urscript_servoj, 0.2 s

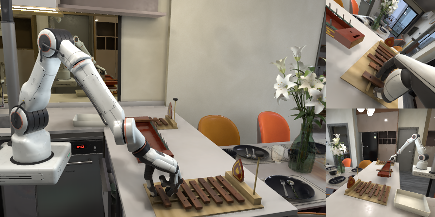R joints 35 23 113 57 34 -109, 599 -232 42, 4 1 -100, 98 17 4, 34, tips 22 39 177, 34 94 178, 9 94 178, -14 58 94, -30 55 84. Torso joints 585. Base. Camera 476 -1143 589, 12 96 -24, 99 -11 5
servoj([0.6059, 0.4095, 1.9773, 0.9988, 0.5913, -1.9025])
rq_move(191)
set_thumb([0.022, 0.039, 0.177])
set_index([0.034, 0.094, 0.178])
set_middle([0.009, 0.094, 0.178])
set_ring([-0.014, 0.058, 0.094])
set_little([-0.030, 0.055, 0.084])
set_torso([0.585])
set_base([0.000, 0.000, 0.0000])

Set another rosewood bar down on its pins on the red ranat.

servoj([0.5950, 0.4307, 1.9601, 1.0019, 0.5821, -1.8943])
rq_move(192)
set_middle([0.009, 0.095, 0.178])
set_little([-0.031, 0.056, 0.084])
